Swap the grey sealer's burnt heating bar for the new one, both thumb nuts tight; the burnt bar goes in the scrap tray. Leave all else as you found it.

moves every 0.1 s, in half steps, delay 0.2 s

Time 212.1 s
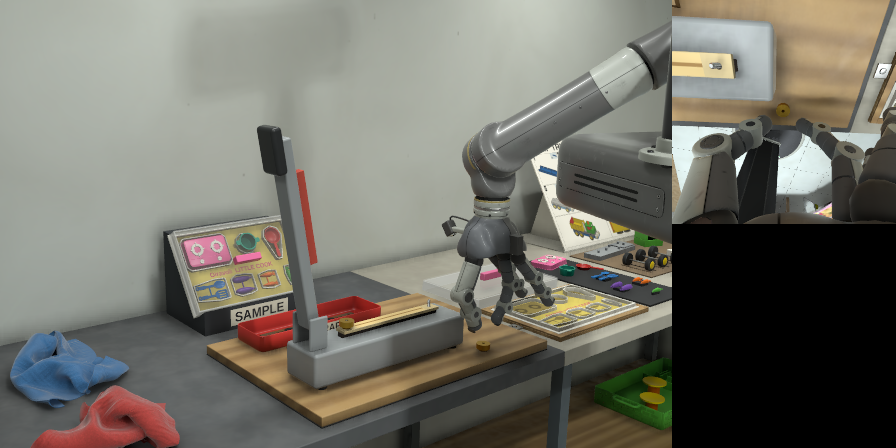C513 R565615573500600500580500560032t500471675i530624657m500527678r470624657e648493567

R498516502
R498534502
R498538500
R498534500e494532503
R498526500
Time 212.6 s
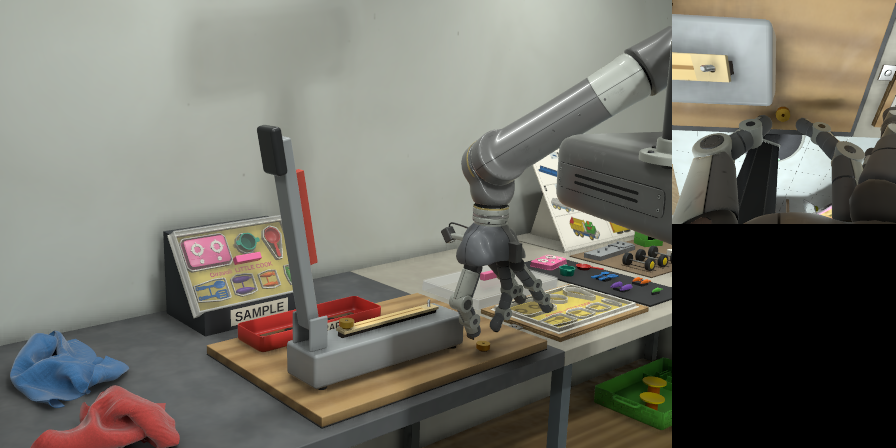C513 R565620573500600500580500560032t500471675i530624657m500527678r470624657e647497568

R500518500
hold
Rt500499501
hold
Rm500500501
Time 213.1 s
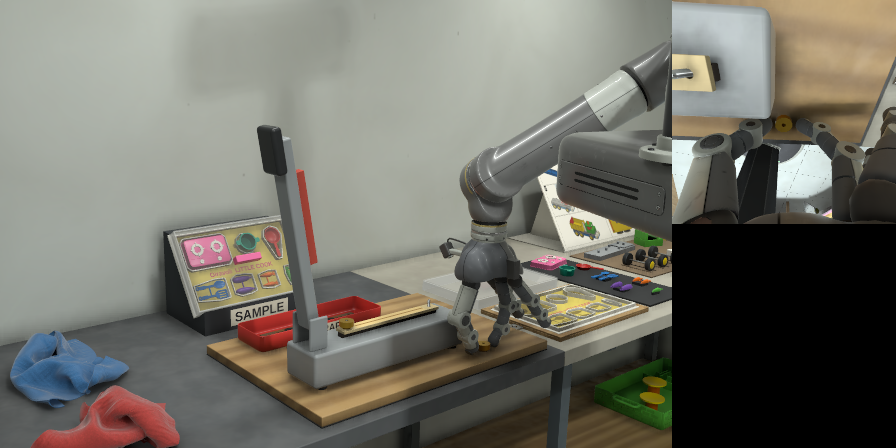C513 R564625573500600500580500560032t500472675i530624657m500527678r470624657e646501568

Rt500503501m500497501
Rt500504500m500496500
Rt500505500m500495500
Rt500506500m500494500
Rt500503500m500498500
R504504501t500505498i500499501m500495498r500499501
Rt500508497i500495505m500490496r500493506
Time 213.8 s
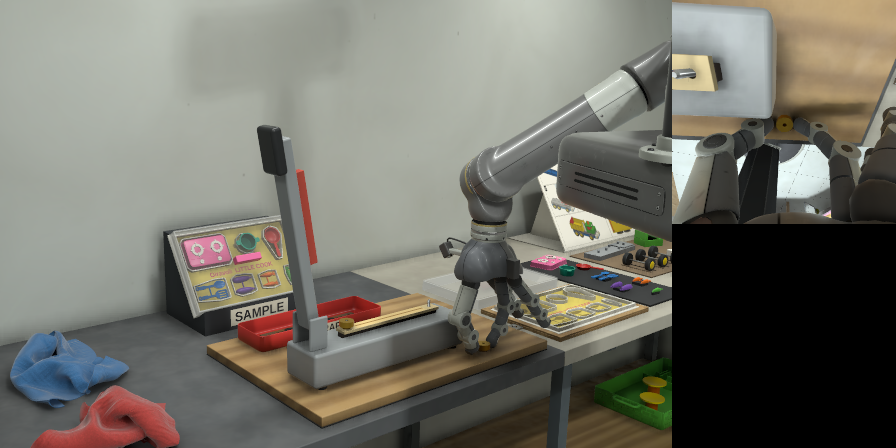C513 R564624573500600500580500560025t500474676i530624657m500522678r470624657e646501568

Rt500510497i500493506m500488496
R502500502i500492506r500492506
R502484502i500492506r500492506
R500464500i500492506r500492506
R500440500i500492505r500492505e509458494
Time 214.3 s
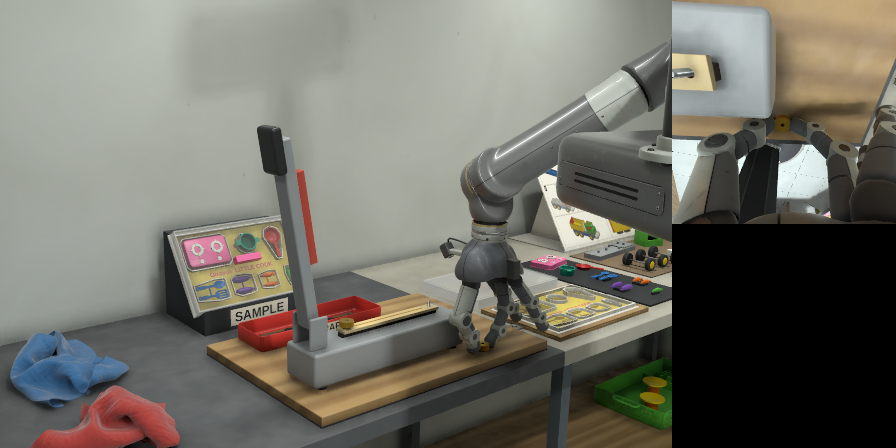C513 R564624573500600500580500560018t500477675i530616664m500518677r470616664e647499568

R500422500500498500500i500492505r500492505e511444492
R498414500498490500500i500492505r500492505e509438490
R492418501498478498500i500492505r500492505e505446491
R482440501500452498500i500492505r500492505e497478496
R473462507500426500500e492498501
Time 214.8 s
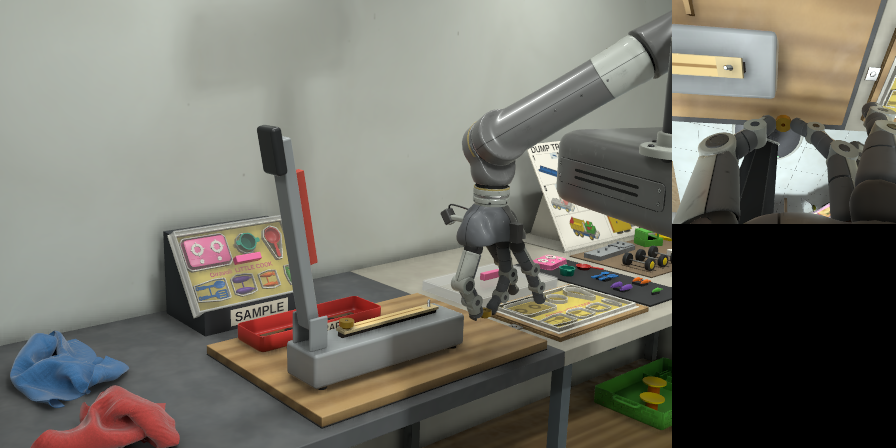C513 R564605574500600500577500564018t500477676i530605671m500519677r470605672e649485566

R471482507498414500500e489522508
R470492505500412500500e488534510
R470498505500414500500r500501499e486534511
R470500505500414500500e485534509
R471500507500414500500e483534507
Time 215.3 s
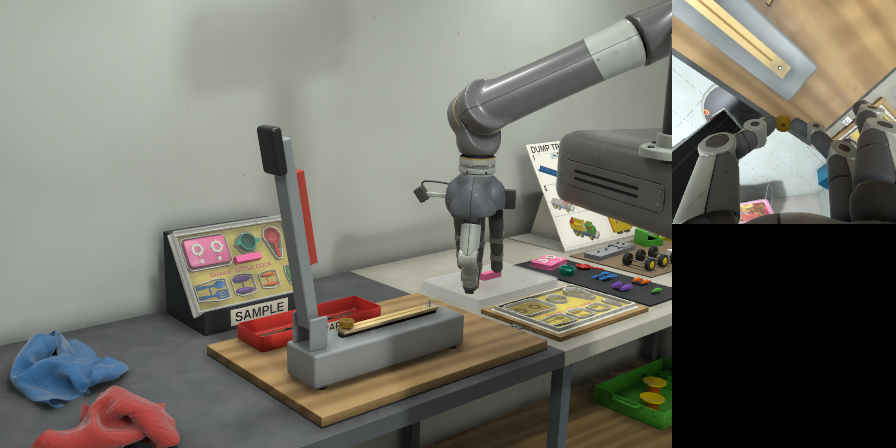C513 R556597575500600500505500600018t500477676i530598675m500519677r470598676e646490567

R470500505500414500500i500500499r500498501e485534509
R472498505500414500500e485534507
R473498507502414500500i500499500r500497501e483534507
R472500505500414500500i500497501e483534507
R471498507500414500500e481532505
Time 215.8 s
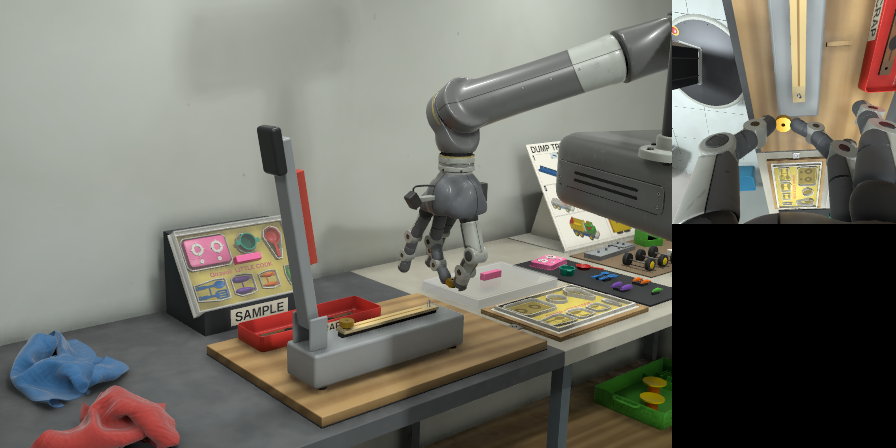C513 R549598576500600500436500576018t500477676i530598675m500519677r470597676e642500569

R472504505500418500500r500499500e480540503
R474506504502428502500
R484518503502452500500
R494524501500478500500
R498516500500492502500
